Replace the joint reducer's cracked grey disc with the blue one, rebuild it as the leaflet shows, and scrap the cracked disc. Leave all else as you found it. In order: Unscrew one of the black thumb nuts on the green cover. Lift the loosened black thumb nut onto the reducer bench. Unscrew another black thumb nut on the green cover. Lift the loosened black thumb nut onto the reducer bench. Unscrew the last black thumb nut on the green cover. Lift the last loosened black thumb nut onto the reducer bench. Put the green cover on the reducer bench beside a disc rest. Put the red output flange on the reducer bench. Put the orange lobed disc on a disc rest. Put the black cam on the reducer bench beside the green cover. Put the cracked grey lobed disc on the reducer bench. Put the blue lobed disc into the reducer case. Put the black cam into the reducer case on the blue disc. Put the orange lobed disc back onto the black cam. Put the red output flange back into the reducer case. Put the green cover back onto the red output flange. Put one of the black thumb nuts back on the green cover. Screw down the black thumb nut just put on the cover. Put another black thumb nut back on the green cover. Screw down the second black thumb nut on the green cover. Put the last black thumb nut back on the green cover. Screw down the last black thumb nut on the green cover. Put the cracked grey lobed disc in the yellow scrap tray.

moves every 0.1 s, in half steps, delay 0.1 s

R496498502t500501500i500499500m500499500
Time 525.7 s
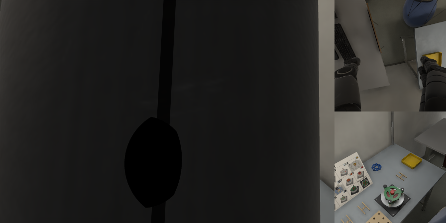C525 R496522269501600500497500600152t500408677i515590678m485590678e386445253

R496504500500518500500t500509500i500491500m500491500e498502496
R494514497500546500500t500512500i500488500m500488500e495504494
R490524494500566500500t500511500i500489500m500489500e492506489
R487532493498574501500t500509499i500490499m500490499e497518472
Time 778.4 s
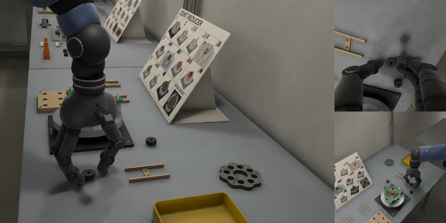C525 R465605405500600501416501446035t500471677i515528678m485528678e380478345

Rt500506500i500495500m500494500
Ri500495500m500494500
Rt500506500i500495500m500494500
Rt500506500i500495500m500494500
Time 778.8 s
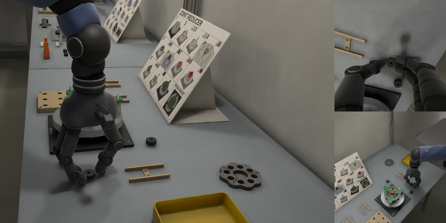C525 R465605405500600501416501446023t500477677i515523678m485522678e380478345

Rt500506500i500495500m500494500
Rt500501500i500499500m500498500
Rt500504498i500497499m500497498
Rt500508496i500495497m500494497
Rt500511495i500492497m500492496
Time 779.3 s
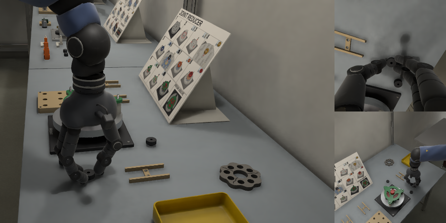C525 R465605405500600501416501446018t500480677i515520678m485519678e380478345

Rt500510496m500492497
hold
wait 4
R497496499
R497488499
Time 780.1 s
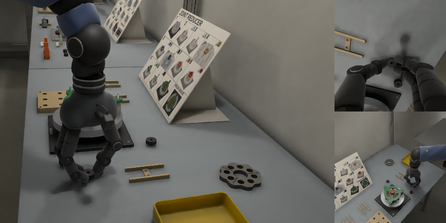C525 R465605405500600501416501446016t500481676i515520678m485519678e380478345

R498480501
R498470501
R498464501
R496474502
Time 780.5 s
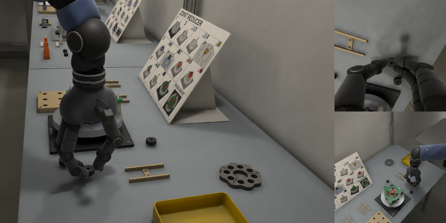C525 R465601405501600500416501446016t500481676i515520678m485519678e378475346

hold
hold
hold
hold
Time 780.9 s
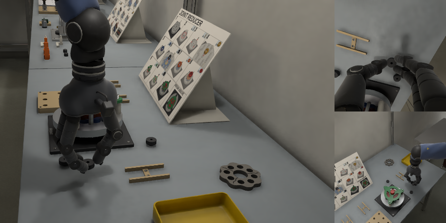C525 R465599405500600501416501446016t500481676i515520678m485519678e378475346

R495486507500474500500
R491472514500446500500
R486450525499430498500e488492504
R482434534500422500500e487494500
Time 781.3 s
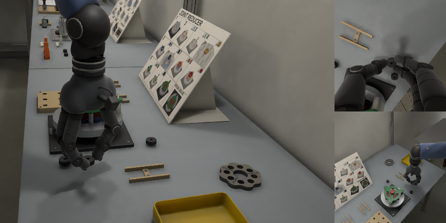C525 R464595407500600500433500426016t500481676i515520678m485519678e375472348

R477422543500418500500e481474516
R473420552500416500500e491484509
R467432567501414502500e502492508
R465454575501414502500
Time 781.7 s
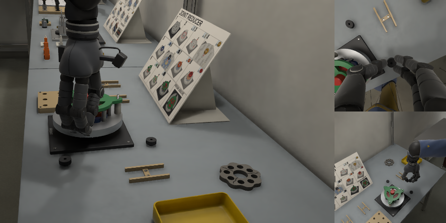C525 R459579418501600500491500400016t500481676i515520678m485519678e372468351

R462476578501418502500
R464490573501424502500e531514499
R471502558503434501500e540530486
R478510541503446501500e529518494
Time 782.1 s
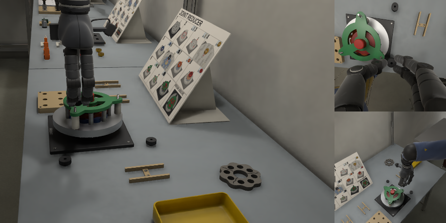C525 R451575434501600500550499413016t500481676i515520678m485519678e377467354

R484510526501470502500
R490510512
R497506504
R497504499
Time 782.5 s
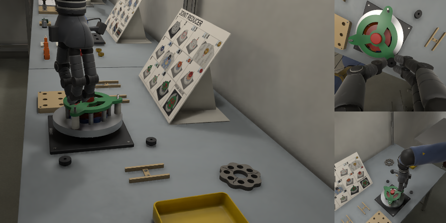C525 R449577439501600500565500424016t500481676i515520678m485519678e379467354

R497500499502500499500
hold
hold
hold
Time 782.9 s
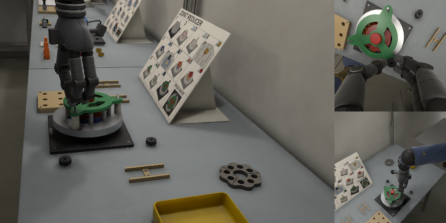C525 R449578438501600501565500424016t500481676i515520678m485519678e379468353

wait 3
R496500502
R496504500
R497508499
R497508499
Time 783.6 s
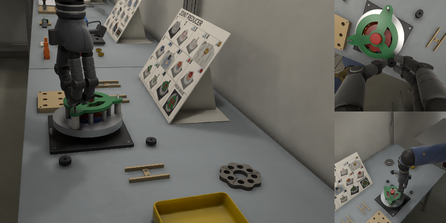C525 R449579438501600501565500424016t500481676i515520678m485519678e380468353

R496508502
R496508502
R498506501
R497502499500506500500
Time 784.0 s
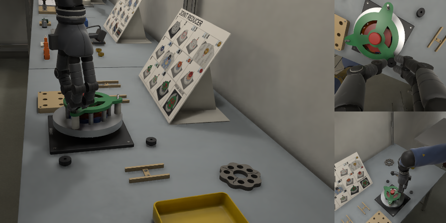C525 R449581438501600501565500424016t500481676i515520678m485519678e381470353

R498500501500540500500
R500500500498576501500
R502500499498592501500
R500500500500596500500
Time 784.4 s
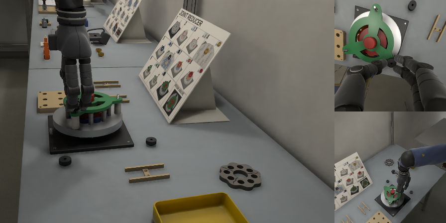C525 R449582438500600500532500405016t500481676i515519677m485518678e383471352

R500500500499596498500
R500500500499596498500
R500500500500596500500
R499500498500596500500
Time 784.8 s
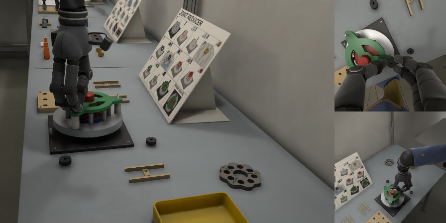C525 R450582438501600501461501408016t500481676i515519677m485518678e385474350

R499500498500596500500
R499500498500596500500
R498500496500596500500
R498500496500596500500
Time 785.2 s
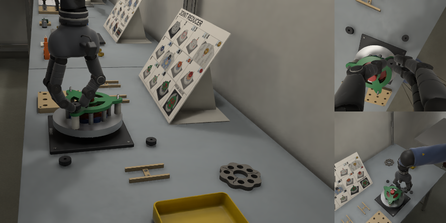C525 R450582438501600501410501457016t500481676i515519677m485518678e386477348

R496500497498594501500
R496500497498590501500e489482510
R496500497500590500500e479470516
R495498498500592500500
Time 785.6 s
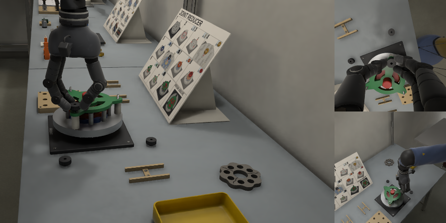C525 R450582437501600501403500526015t500481676i515519677m485519678e385474350

R496500497500594500500
R496500497500594500500
R495498498500594500500
R496498500500596500500
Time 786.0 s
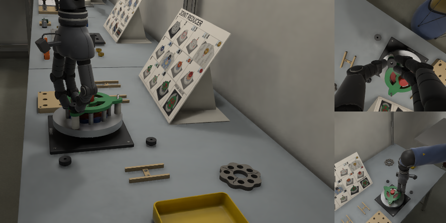C525 R450582437501600501444500583015t500481676i515519677m485519678e385477348

R496500500500596500500
R494500501500594500500e493494504
R494498501500592500500e479472516
R495498503500594500500
